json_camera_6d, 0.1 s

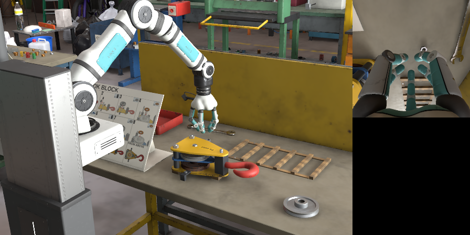R 118 42 1995, 5 93 35, 100 -4 -3, 33, tips 0 -25 147, 24 -8 146, 15 20 146, -14 20 147, -24 -8 147. Base. Camera 833, -4 -93 -35
{"arm": {"position": [0.118, 0.042, 1.995], "rotation": [0.019, -0.353, 0.935, 0.999, -0.036, -0.034], "gripper": 0.033, "thumb": [0.000, -0.025, 0.147], "index": [0.024, -0.008, 0.146], "middle": [0.015, 0.020, 0.146], "ring": [-0.014, 0.020, 0.147], "little": [-0.024, -0.008, 0.147]}, "base": [0.000, 0.000, 0.000]}

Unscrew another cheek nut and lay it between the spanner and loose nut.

{"arm": {"position": [0.108, 0.034, 1.966], "rotation": [0.413, -0.335, 0.847, 0.910, 0.106, -0.401], "gripper": 0.033, "thumb": [0.000, -0.024, 0.147], "index": [0.024, -0.008, 0.146], "middle": [0.014, 0.020, 0.146], "ring": [-0.014, 0.020, 0.147], "little": [-0.023, -0.008, 0.147]}, "base": [0.000, 0.000, 0.000]}
